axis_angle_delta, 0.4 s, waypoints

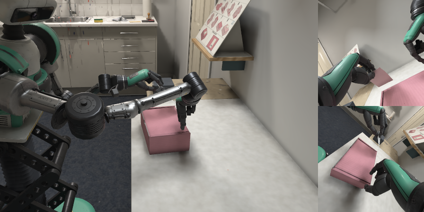R 615 -112 925, 1 5 -100, 1 100 5, 21, tips 15 21 125, 15 72 125, 6 43 75, -10 40 66, -21 39 60. L 555 68 989, 81 8 -58, -58 -5 -81, 0, tips 15 -42 123, 24 -53 125, 6 -54 125, -10 -43 56, -22 -41 51. Base. Camera 431 -976 1415, 10 89 -43, 99 -11 1

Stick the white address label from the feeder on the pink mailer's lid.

right position: 0.0 0.0 0.0; thumb: 0.0 0.0 0.0; index: 0.0 0.1 0.1; middle: 0.0 0.0 0.0; ring: 0.0 0.0 0.0; little: 0.1 0.0 0.0
left position: -0.9 -9.6 -0.5; rotation: 0.07 0.72 0.69 0.7; thumb: 0.1 -1.0 -0.4; index: -0.1 0.5 -0.2; middle: 0.0 0.5 -0.3; ring: 0.0 0.0 0.1; little: 0.0 0.0 0.0
base: 0.0 0.0 0.0
